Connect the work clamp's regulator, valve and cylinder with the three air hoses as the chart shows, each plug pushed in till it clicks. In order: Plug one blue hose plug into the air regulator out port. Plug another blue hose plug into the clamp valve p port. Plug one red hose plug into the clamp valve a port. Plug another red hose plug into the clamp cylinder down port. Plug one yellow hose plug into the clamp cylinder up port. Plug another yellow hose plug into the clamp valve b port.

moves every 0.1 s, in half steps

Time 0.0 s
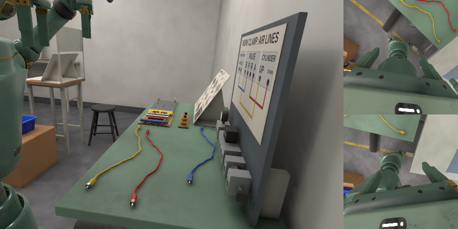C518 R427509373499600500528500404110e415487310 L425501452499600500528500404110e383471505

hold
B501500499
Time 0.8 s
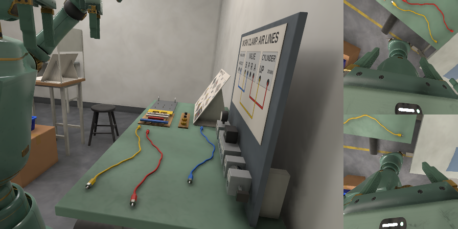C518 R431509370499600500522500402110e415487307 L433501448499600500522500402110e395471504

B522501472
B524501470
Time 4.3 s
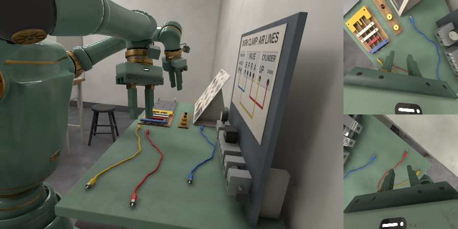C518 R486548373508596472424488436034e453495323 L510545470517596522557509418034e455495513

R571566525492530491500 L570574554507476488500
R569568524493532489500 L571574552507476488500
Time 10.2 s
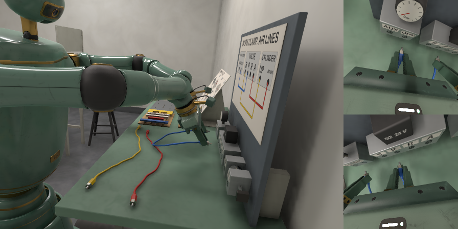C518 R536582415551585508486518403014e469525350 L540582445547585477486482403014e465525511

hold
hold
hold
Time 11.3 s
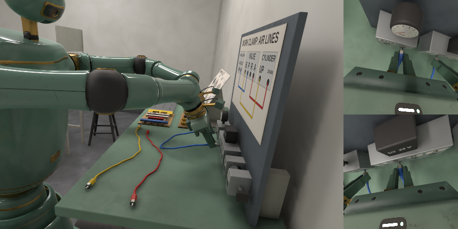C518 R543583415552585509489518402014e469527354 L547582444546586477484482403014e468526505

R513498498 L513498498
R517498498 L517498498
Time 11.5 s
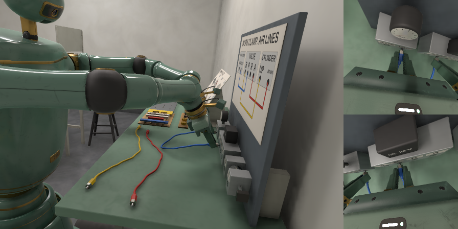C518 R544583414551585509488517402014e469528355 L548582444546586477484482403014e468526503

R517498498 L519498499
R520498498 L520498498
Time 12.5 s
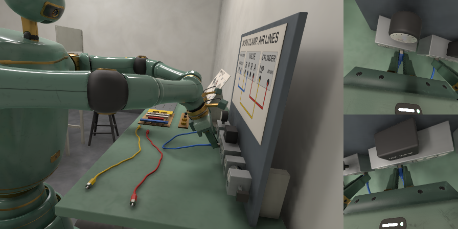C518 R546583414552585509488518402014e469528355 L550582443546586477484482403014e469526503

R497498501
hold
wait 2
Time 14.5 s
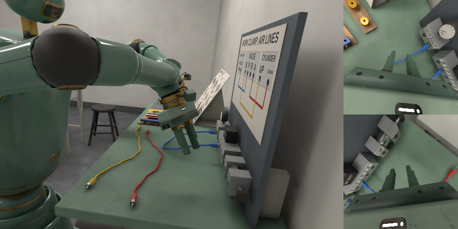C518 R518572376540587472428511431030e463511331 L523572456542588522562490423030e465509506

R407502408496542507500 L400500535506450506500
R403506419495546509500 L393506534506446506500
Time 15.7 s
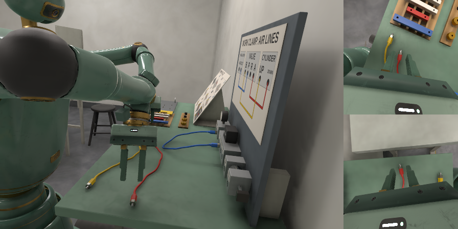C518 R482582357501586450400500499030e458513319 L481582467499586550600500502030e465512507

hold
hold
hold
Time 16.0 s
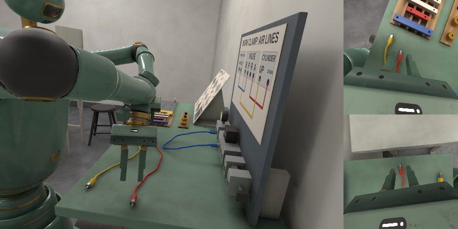C518 R482582357500586450400500499030e458513320 L481582467499586550600500502030e465512507

R502524501502498501500e504524498 L500522500
R504548500 L502546501
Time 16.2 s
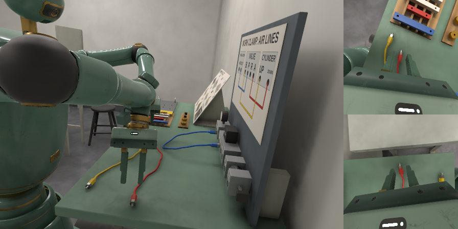C518 R482584357500587450400500499030e458515319 L481584467499587550600500502030e465513507

R506552497 L504550500
R505542499 L503540499
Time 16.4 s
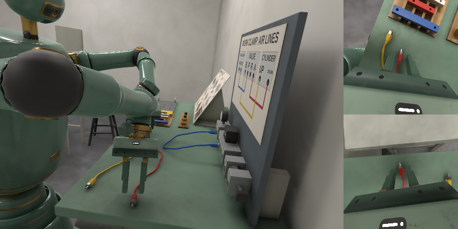C518 R483592356500587450400499498030e459519320 L482591467499586550600501502030e466517506

R502530501 L500530500
R500522500 L500522500
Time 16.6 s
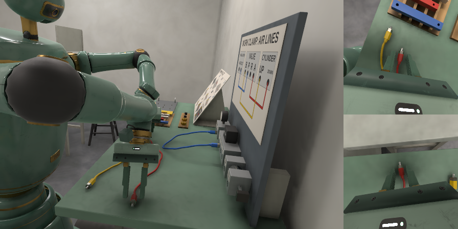C518 R484595357500587450400499498030e460521320 L482594467499586550600501502030e467519505

R500512500
L500502500
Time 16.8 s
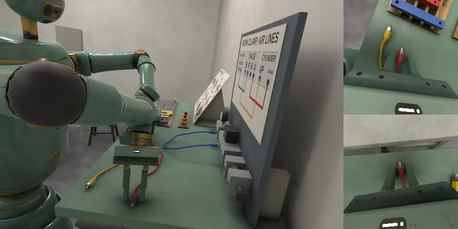C518 R484596356500587450400499498030e460522320 L482595467499586550600500502030e467520505

R497498501
hold
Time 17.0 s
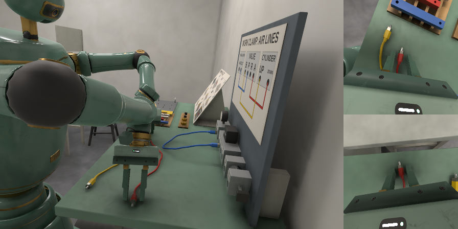C518 R483596357500587450400500498030e460522320 L482595467499587550600500502030e467520505

hold
hold
R498498499500500500470 L497498501501500498470
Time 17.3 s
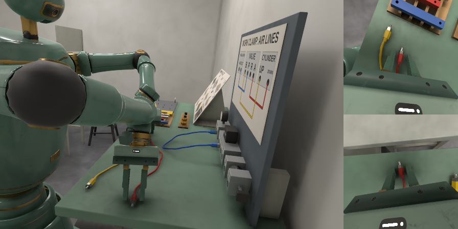C518 R484596357500587450400500498030e460522320 L482595467499587550600500502030e467520505

hold
hold
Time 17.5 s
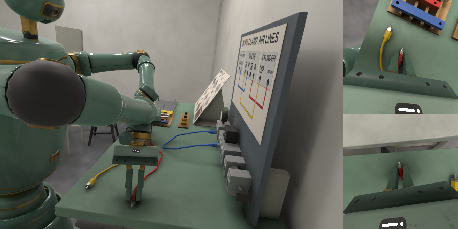C518 R483596356500587450400500498014e460522320 L482595467499586550600500502014e467520505

hold
R499492502501498498500 L500488500498502499500
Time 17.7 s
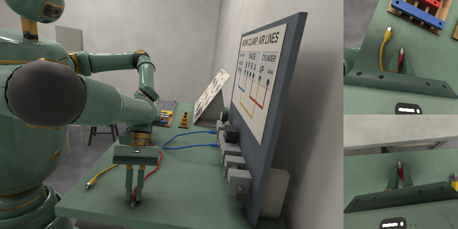C518 R483596356500587450400499498014e460522320 L482595467499586551600500502014e467520505

R499478502501494498500 L500468500498506499500
R502466501501486498500 L501450498497516498500
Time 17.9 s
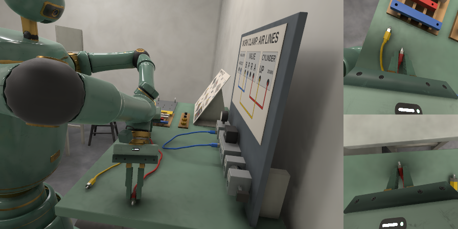C518 R484594357502587451400500496014e460521319 L482592467501587550600499499014e466518506

R505460499501474498500 L503440495495530497500
R510460499502466497500 L512442486496542495500
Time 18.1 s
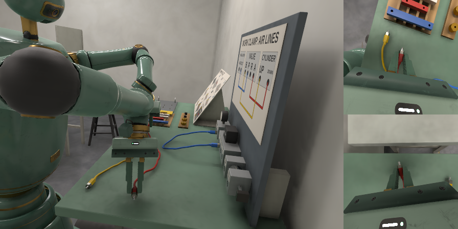C518 R484591357506587451401501490014e458517318 L482587467505587548600498492014e465513508

R519462499502464497500 L525448477494544494500
R530468501502464497500 L537454464494544494500e493474501
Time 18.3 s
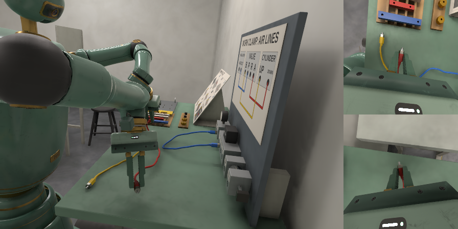C518 R486585357515588454404503473014e457514316 L485580464517588543596495472014e463508508

R538472501505464496500 L547462451492544493500
R546476503505464496500 L555468437492544493500
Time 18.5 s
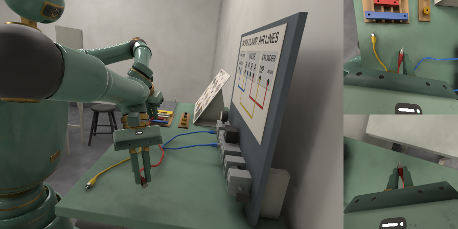C518 R491582357522588458408504460014e455512315 L490576459526589537590492456014e463506507

R551478504503466495500 L560472426493542492500
R554482503503466495500 L563478421493542492500
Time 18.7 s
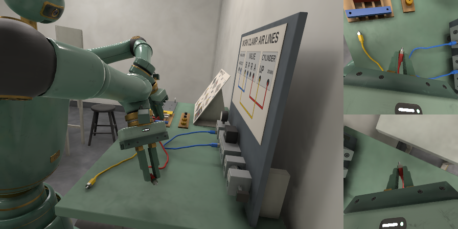C518 R496580357529588463414506449014e454511313 L497573451534589531581489443014e464505503

R555486504503466495500 L564484417492542493500
R554490506503466495500 L561488413492542493500
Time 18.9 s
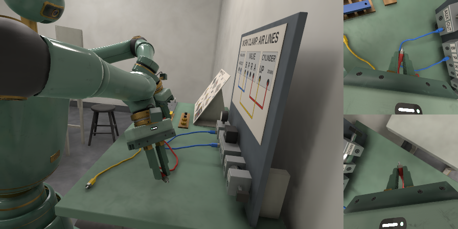C518 R502579358534588468422508438014e453511312 L504571442540589523571486431014e466505499

R552492506503466495500e495516488 L560492415492542493500
R552494506502466497500 L558496414492542493500
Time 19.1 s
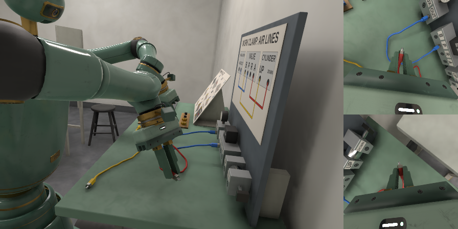C518 R508578358540588473431510429014e453513311 L511570433544589514559483421014e468507494

R552498506504468498500 L558500411492540493500
R550500505505468496500 L558506411492540493500
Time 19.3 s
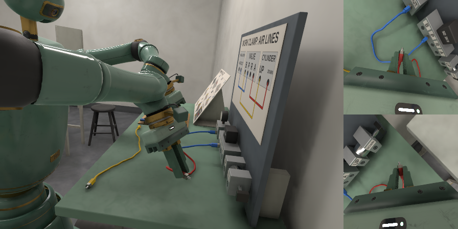C518 R514578359543588479440511421014e453514310 L517570423547588505546480413014e469509489

R550500505503468495500 L557510413492540493500
R547504506503468495500 L553512415492540493500e513546457
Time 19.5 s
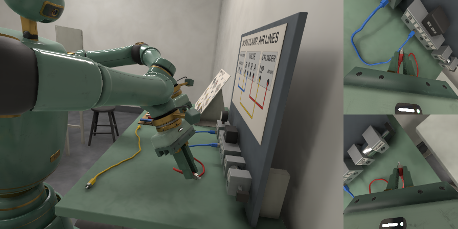C518 R520578359547587486451513414014e452516310 L523571414549587496532477408014e471513484

R543506509505466496500 L551516419492542493500
R537508507505464496500 L542524430491544492500
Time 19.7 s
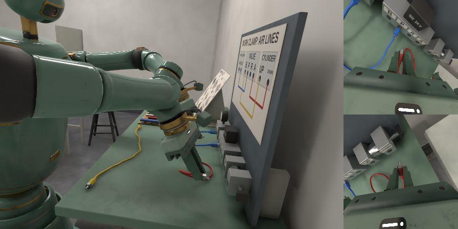C518 R525579360549587493462514409014e452518309 L529573405549586486516475405014e472518478

R529510505503464495500 L532528444491544492500
R519514504502468497500 L522532462492538493500
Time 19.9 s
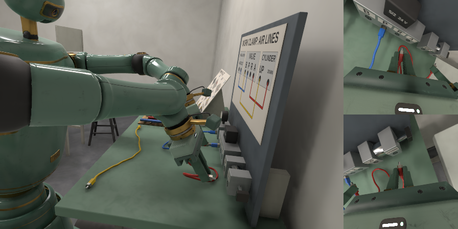C518 R529580361551586501475516404014e452520308 L533576398548584475500472404014e473523476

R511514501504478498500 L513536477494526494500
R504512500503488499500 L506530490497514498500
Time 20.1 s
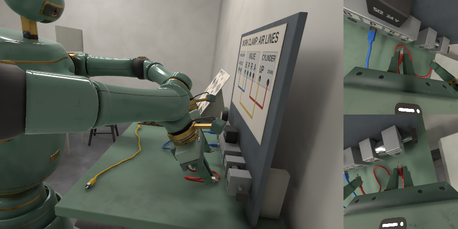C518 R530582361551586507484517403013e451522307 L535580395547582468489470405014e473527476

L502514497498506499500
hold
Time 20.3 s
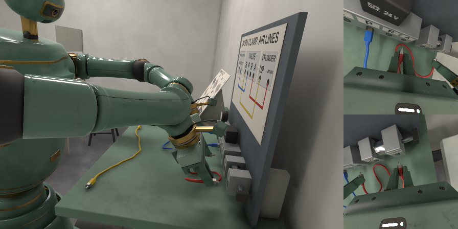C518 R530583361551586508486518402013e451523307 L535581395546582466486469406014e473529476

hold
hold
hold
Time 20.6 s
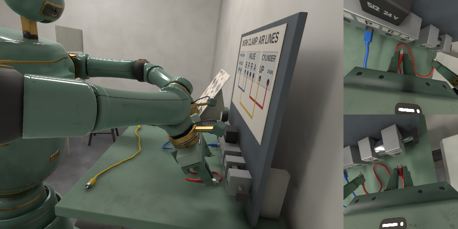C518 R530583361551586508486518403013e451523307 L535582395546582466486469406014e473529476

hold
R498500503 L499500502
hold
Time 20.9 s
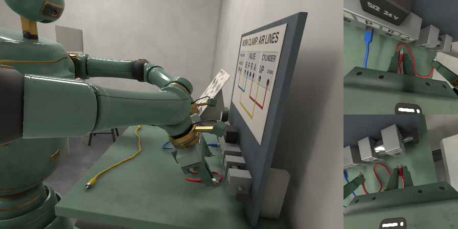C518 R530583361551586508486518403013e451523307 L535582395546582466486469406014e473529476

hold
hold
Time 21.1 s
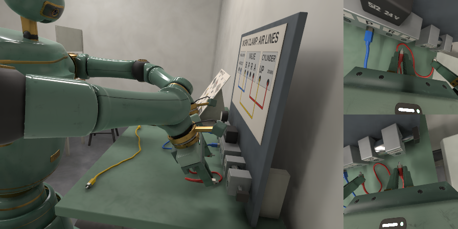C518 R530583361551586508486517403013e451523307 L535582395546582466486469406014e473529476

R511498497 L512500500
R523498492499502497500 L524502498
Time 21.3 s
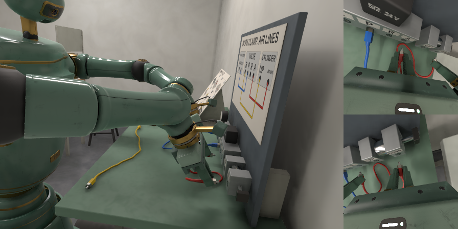C518 R531583361551586508486518403013e452523307 L536582395546582466486469406014e473529475

R524498495 L524502495
R518498497 L516498496500500500500
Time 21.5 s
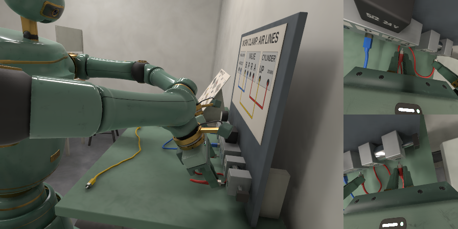C518 R534583360552585507485517403013e453523308 L539582395546582466486469406014e473530473

R514498499 L514496499
R514498499 L514498499
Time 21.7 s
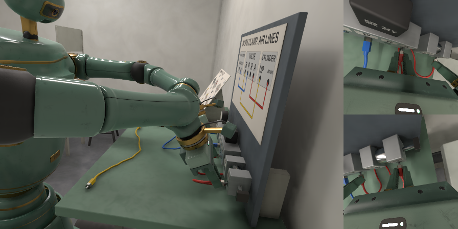C518 R536583360552585507486517403014e453524309 L540582394546582466486469406014e473530471

R515498497 L517500498
R518498497 L519500499
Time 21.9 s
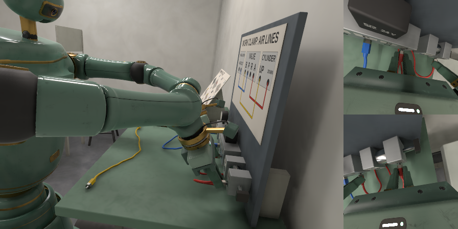C518 R536583360551586508485517403014e454524310 L541582394545583466486469406014e473530470

R520500498 L520500498
R521500496 L522500498
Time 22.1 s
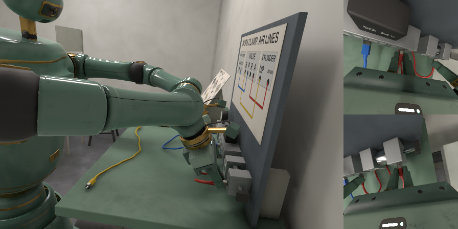C518 R537583360551586507485517403014e454524311 L542582394545583466486469406014e472531469

R515500497
hold
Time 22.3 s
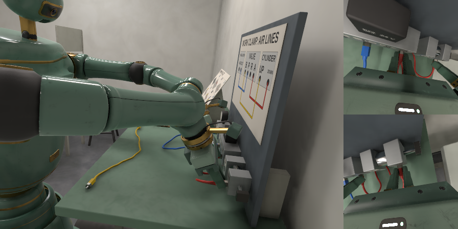C518 R538583360551586508485517403014e455524311 L543582394544583466486469406014e472531468

R507500499 L507500499
R503500499 L502500501
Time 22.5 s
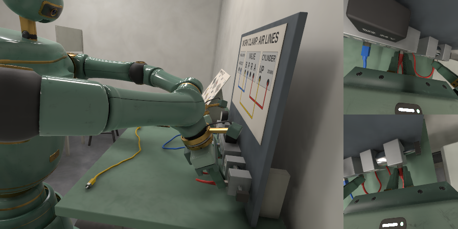C518 R538583360551586507485517403014e454524311 L543582394545583466486469406014e472531468

R497500501 L499500502
R496500500 L496500502
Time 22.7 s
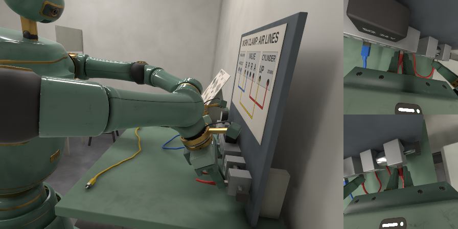C518 R538583360552585507486517403014e454524310 L543582394545582466486469406014e473530470

L496500502
hold
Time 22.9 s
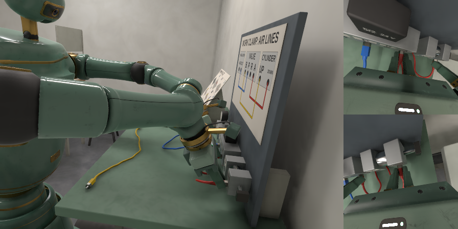C518 R538583360552585508486518403014e454524310 L543582394546582466486469406014e473530470

hold
L497498501500500500500
hold
L497498501
hold
hold
L497498501
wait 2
